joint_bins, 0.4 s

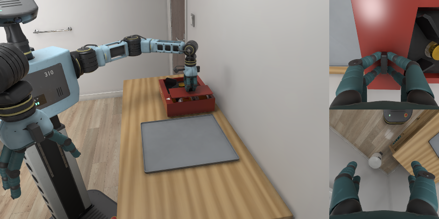R joints 128 33 -115 73 -59 98 125, 529 -208 351, 0 0 -100, 0 100 0, 112, tips 19 -66 131, 19 66 131, -19 66 131, -19 -66 131. L joints 90 91 -92 71 -89 88 116, 374 638 144, 0 -1 -100, -71 71 -1, 7, tips 19 12 130, 19 -12 131, -19 -12 131, -19 12 131. Torso joints 747. Camera 955 -316 685, -54 67 -52, 80 60 -5

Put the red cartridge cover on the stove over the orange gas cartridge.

128 128 128 128 128 128 128 255 128 128 128 128 128 128 128 128 128 128 128 128 127 129 129 127 129 126 128 0 128 129 129 128 128 128 128 128 128 128 128 128 128
